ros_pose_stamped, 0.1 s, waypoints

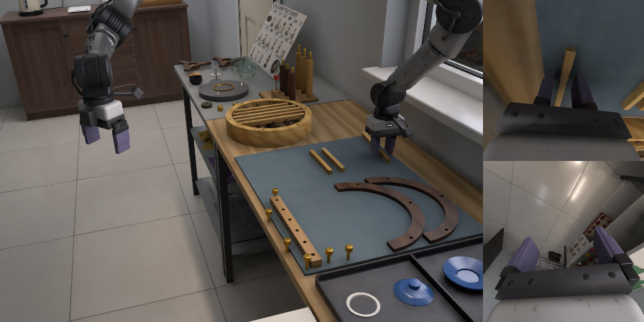R 558 -85 198, 0 0 -100, 0 100 0, 94. L -50 387 32, 0 0 -100, 68 -73 0, 32. Base. Camera 1213 772 669, -72 -51 -46, -56 83 -4
right_pose: {position: {x: 0.5581, y: -0.0851, z: 0.1981}, orientation: {x: 0.000, y: 1.000, z: 0.000, w: 0.000}}
right_gripper: {position: 0.0940}
left_pose: {position: {x: -0.0496, y: 0.3866, z: 0.0319}, orientation: {x: 0.931, y: 0.366, z: 0.000, w: 0.000}}
left_gripper: {position: 0.0318}
base: {forward: 0.0000, left: 0.0000, turn_left: 0.000}

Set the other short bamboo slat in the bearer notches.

right_pose: {position: {x: 0.5584, y: -0.0854, z: 0.1991}, orientation: {x: 0.000, y: 1.000, z: 0.000, w: 0.000}}
left_pose: {position: {x: -0.0494, y: 0.3870, z: 0.0317}, orientation: {x: 0.932, y: 0.361, z: 0.000, w: 0.000}}
left_gripper: {position: 0.0000}
base: {forward: 0.0002, left: 0.0001, turn_left: -0.001}
